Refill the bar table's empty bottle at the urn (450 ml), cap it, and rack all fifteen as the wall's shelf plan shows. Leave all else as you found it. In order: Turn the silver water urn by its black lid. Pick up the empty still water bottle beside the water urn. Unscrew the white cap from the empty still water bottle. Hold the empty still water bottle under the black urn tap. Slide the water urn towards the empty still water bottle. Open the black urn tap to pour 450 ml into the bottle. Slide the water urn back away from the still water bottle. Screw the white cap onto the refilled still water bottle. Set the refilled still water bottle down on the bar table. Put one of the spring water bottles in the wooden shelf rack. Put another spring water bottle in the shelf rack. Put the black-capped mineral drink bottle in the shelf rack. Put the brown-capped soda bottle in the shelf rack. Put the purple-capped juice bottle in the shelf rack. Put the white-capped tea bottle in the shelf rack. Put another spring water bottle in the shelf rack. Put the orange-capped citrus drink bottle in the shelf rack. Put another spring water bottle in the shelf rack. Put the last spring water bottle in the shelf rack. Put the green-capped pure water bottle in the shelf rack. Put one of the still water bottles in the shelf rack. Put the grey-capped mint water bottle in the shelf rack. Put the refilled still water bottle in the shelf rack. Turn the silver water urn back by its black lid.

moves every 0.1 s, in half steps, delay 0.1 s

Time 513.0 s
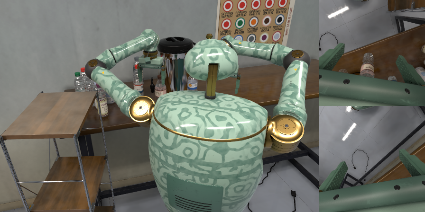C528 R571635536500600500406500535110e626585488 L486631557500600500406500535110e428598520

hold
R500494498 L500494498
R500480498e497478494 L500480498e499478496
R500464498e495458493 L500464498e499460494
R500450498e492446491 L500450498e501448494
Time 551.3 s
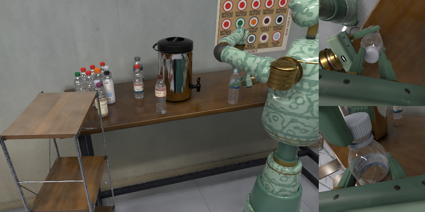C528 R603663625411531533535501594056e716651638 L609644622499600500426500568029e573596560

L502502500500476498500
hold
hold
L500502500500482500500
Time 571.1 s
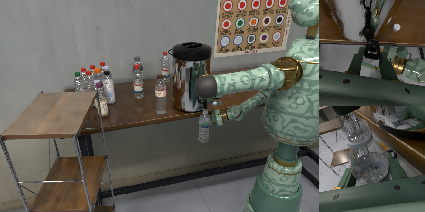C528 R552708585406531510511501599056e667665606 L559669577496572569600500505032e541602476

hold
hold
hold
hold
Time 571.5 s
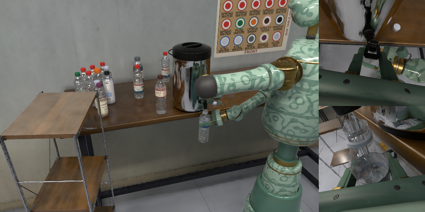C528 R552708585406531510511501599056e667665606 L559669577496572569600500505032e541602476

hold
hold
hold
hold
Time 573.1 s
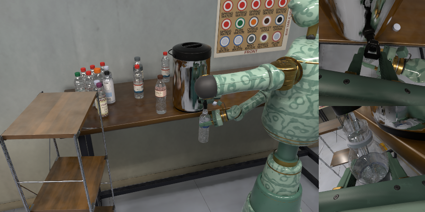C528 R552708585406531510511501599056e667665606 L559669577496572569600500505032e541602476

hold
hold
hold
hold
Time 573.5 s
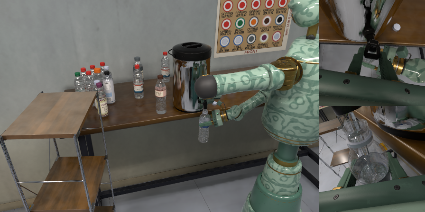C528 R552708585406531510511501599056e667665606 L559669577496572569600500505032e541602476

hold
hold
hold
hold
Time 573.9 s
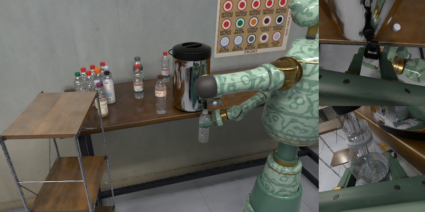C528 R552708585406531510511501599056e667665606 L559669577496572569600500505032e541602476

hold
hold
hold
hold
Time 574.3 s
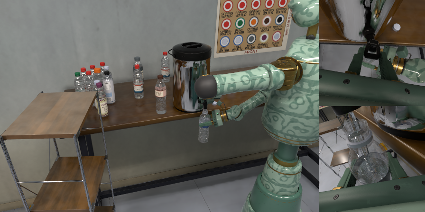C528 R552708585406531510511501599056e667665606 L559669577496572569600500505032e541602476

hold
hold
hold
hold
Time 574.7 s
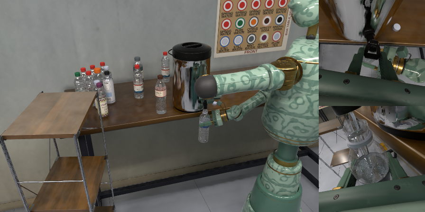C528 R552708585406531510511501599056e667665606 L559669577496572569600500505032e541602476

hold
hold
hold
hold
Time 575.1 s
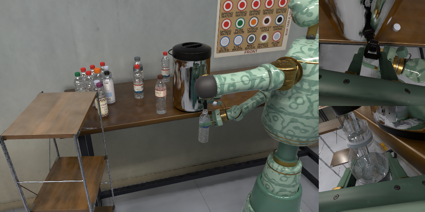C528 R552708585406531510511501599056e667665606 L559669577496572569600500505032e541602476

hold
hold
hold
hold
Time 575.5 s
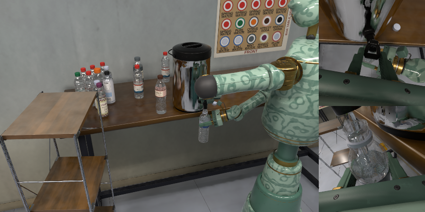C528 R552708585406531510511501599056e667665606 L559669577496572569600500505032e541602476

hold
hold
hold
L502496500
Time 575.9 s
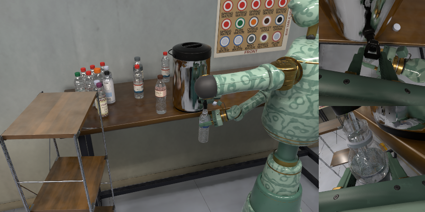C528 R552708585406531510511501599056e667665606 L559669577496572569600500505032e541602476

L501488504
L499478506
L498474512
L499478516
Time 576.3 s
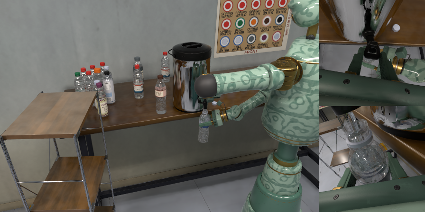C528 R552708585406531510511501599056e666665606 L558667578497572569600500505032e540600477

L499482518
L499486520
L500490522
L502492522
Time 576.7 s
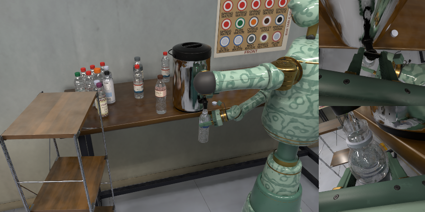C528 R552708585406531510511501599056e667665606 L558664582496572569600500505032e540599479

L502494514
hold
hold
hold
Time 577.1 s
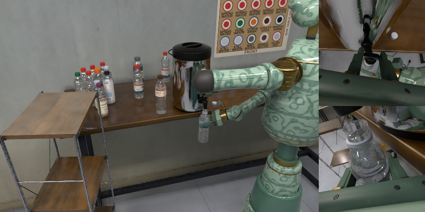C528 R552708585405531510511500599056e666665606 L558663584496573569600500505032e539599482

hold
hold
hold
hold
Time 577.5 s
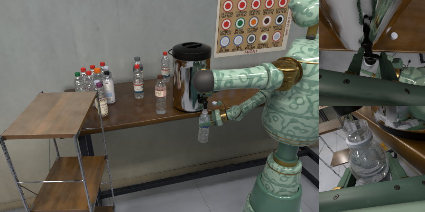C528 R552708585405531510510500599056e666665606 L558663584497572569600500505032e539599482

hold
hold
hold
hold
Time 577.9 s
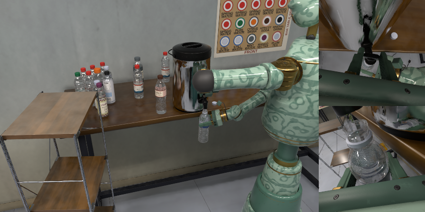C528 R552708585405531510510500599056e666665606 L558663584497572569600500505032e539599482

hold
hold
hold
L502498502
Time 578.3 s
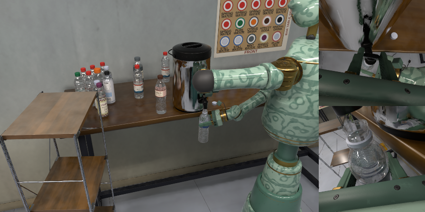C528 R552708585405531510510500599056e666665606 L558663584497572569600500505032e539599482

L502498500502500500511
hold
hold
hold
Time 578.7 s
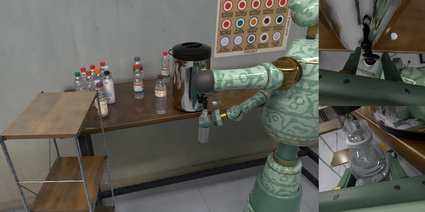C528 R552708585405531509510501599056e666665606 L558663584497572569600499505043e539599482

R504498501 L502498498500500502505
R514508500 L502490488498498500500
R524518498 L504490477496496499500
R530522495 L510528472490498500500e500496498
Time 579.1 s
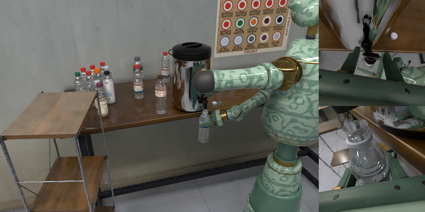C528 R554709585406531510511500599056e668666606 L558662583496572569600500506048e540598479

R530524495 L512570476484502499503
R528522495 L509576492488506500500
R524520498 L505560507492508501500
R516512497 L503532508
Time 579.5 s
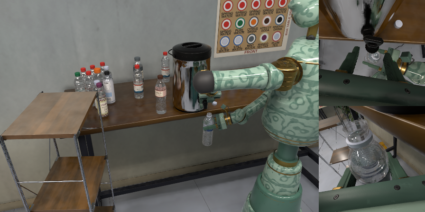C528 R559714585406531510511501599056e673669605 L559675579498578563600500504051e539602484

hold
hold
hold
hold
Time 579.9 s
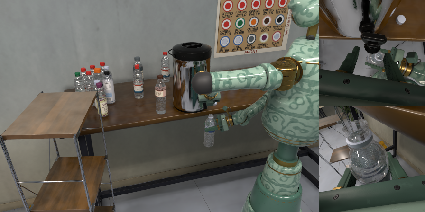C528 R561716584405531510511501599056e673669605 L560677580498579562600500503051e539602485

hold
L503518516500500500492
L503536528500500500488
L504542534
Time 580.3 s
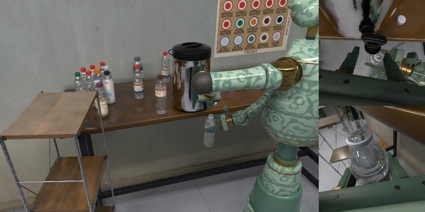C528 R561716584405531510511500599056e673669605 L560680582498579561600500503051e539605489

L501534530
L501520516
L501506504
hold
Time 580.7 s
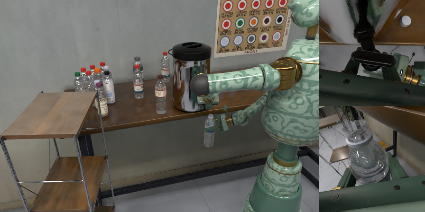C528 R561716584405531510511501599056e673669605 L560686587498579561600500503039e539609494

L502498500502500500472
hold
hold
hold
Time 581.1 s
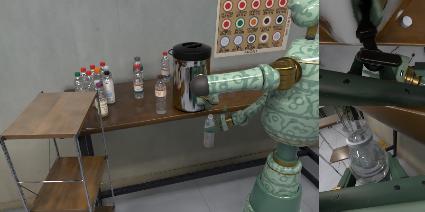C528 R560716584406531510511500599056e673669605 L559686587498579562600499503027e539609493

L506498501
L508498511500498502500e501498520
L509498527500494502500
L508498549500488502500
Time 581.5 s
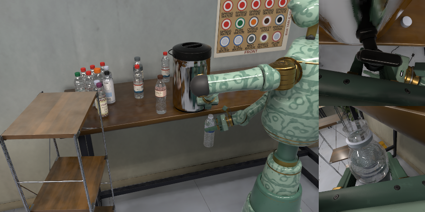C528 R560715584405531510510500599056e673669605 L559686587498578562600499505028e539609495

R505500505500500500500 L506498572498482502500
L500498587498480502500
L495498592498480502500
L492498588498480502500
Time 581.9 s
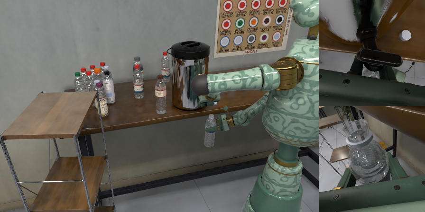C528 R561715584405531510511500599056e673669605 L561686600488578561598499521027e541613510

R498498502 L492498584498480502500e524502583
L491498581498478502500e528502581
L488498577498476502500e531504576
L488498573498476502500e534504571
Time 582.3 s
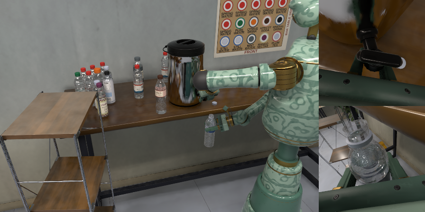C528 R561715584405531510511500599056e673669605 L560686616477579557593499538028e546615526

L485498571500474502500e537502567
L485498567500474502500e541504566
L484498565500474502500
L484498561498476502500
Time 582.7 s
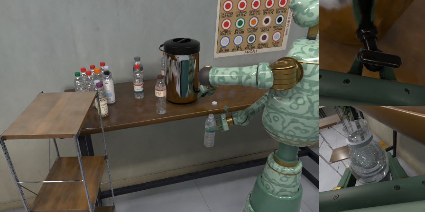C528 R561715584405531510511500599056e673669605 L559686628468579552585499553028e553616537

L483498558498476502500e550500559
L485498553498476502500e554492558
L485498547499478504500e556488556
L488498536499484504500e548490543
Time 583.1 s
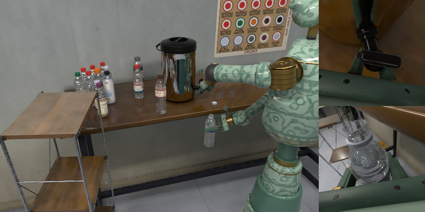C528 R561715584405531510511500599056e673669605 L557686640458579544571499570028e566616552

L492498526498488502500e537494528
L494498513
L495498505498498502500
hold
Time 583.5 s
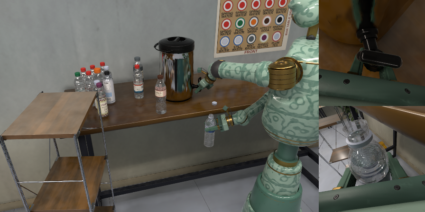C528 R561715584405531510511500599056e673669605 L556686644454579541566499575028e570616556

hold
L498498502
L502498500500500500518
hold
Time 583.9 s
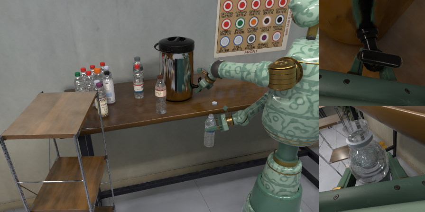C528 R561715584405531510510500599056e673669605 L556686644454579541566499575028e570616556

hold
hold
hold
L504496497
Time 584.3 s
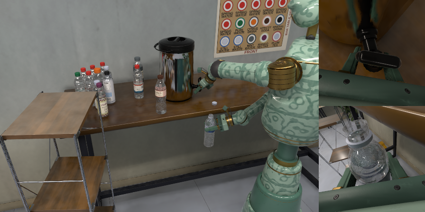C528 R561716585405531510511500599056e673669605 L556686644454579541566499575046e570615556

L505492495500500500503
L514476486
L524462476500498498500
L533468464498484486500
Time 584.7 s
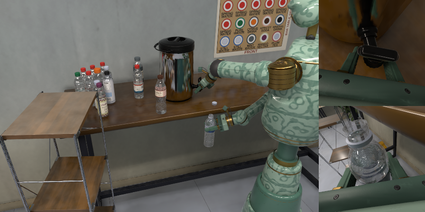C528 R561716585405531510510500599056e673669605 L558683643454579541566498575049e567611554

L537486455494470475500
L539508451492458465500
L540522449489448457503
L542528448487444456500
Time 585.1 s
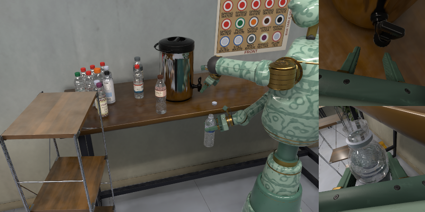C528 R561716585405531510510500599056e673669605 L565681633463588529545490589050e565610553

L544524448485444456500
L546514450485444456500
L545504454483448460500
L536498462485458468500
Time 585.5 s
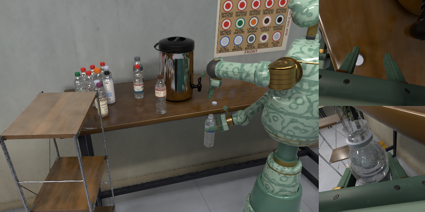C528 R561716585405531510510500599056e673669605 L573685624483598511507491599052e564614551

L528496473488468476500
L518496485493482485500
L507498495497494494500
hold
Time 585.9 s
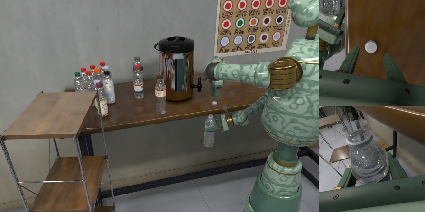C528 R561716585405531510511500599056e673669605 L579685619500600501483499598052e563615550

hold
L502526500500500500496
L504550499500500500494
L504552499
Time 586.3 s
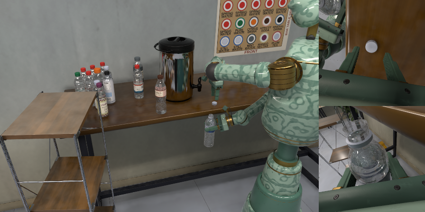C528 R561716584405531510511500599056e673669605 L579689618500600500482500598046e565619550

L502536500
L502520498
R504494499 L502508498500500500474
R516474499500498500500
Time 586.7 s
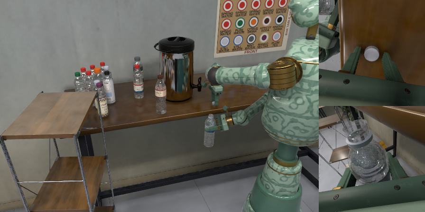C528 R561716584405531510510500599056e674669606 L580696618500600500482500598032e566622550

R530450499500496500500 L502496500
R543428503500494500500 L504474501502498500500
R549412504500492502500e542478568 L509446503502494498500
R550406506e539472566 L521424507501480496500
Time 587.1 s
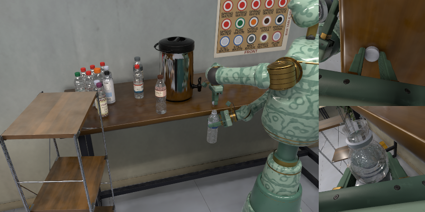C528 R568704585405531507507500600056e682667617 L580692619500600501481500598029e565619550

R546404511 L538412512503464491500
R541402517500502500500 L547408516503456491500
R538398524500506500500 L547406516501452494500
R537400528500508500500 L549406512499450496500
